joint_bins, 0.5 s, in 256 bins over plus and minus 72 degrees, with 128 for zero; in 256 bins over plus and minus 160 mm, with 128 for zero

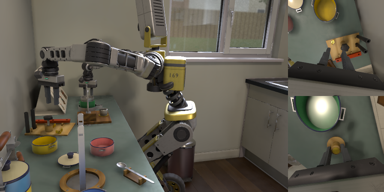R joints 88 39 -100 86 -91 78 -47, 499 -197 41, 0 0 -100, 100 9 0, 30. L joints 119 59 -119 94 -76 85 103, 460 340 163, 0 0 -100, 95 -30 0, 36. Torso joints 239. Base. Camera -85 1312 465, 13 -96 -25, -99 -14 3

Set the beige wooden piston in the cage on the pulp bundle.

143 128 132 131 139 142 129 56 128 128 128 128 128 128 128 83 128 128 128 128
